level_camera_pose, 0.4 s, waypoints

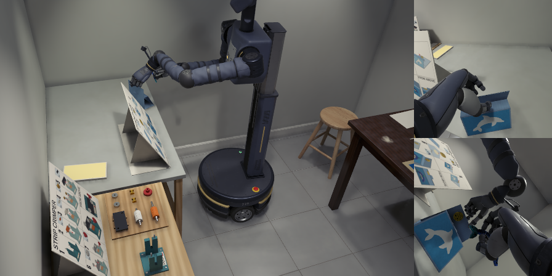R -268 1118 1999, -89 37 -28, -12 -77 -62, 4, tips 17 32 107, 19 58 108, 7 44 68, -10 41 60, -22 40 55. L -363 1119 1914, -37 88 28, 59 -1 81, 17, tips 16 -24 124, 15 -69 126, 7 -43 74, -10 -40 66, -21 -39 60. Base. Camera 1257, 3 62 79, 100 -5 0
R433779750411537472488423438004t500500500i500500500m500500500r500500500l500500500 L409780728463588528559499581017t500500500i500500500m500500500r500500500l500500500 B500500500

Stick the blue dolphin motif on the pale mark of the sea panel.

R432794740421539452503425434001t499502499i500496498m500500499 L409782728463588528559499581007t499494500i500509500m500500499
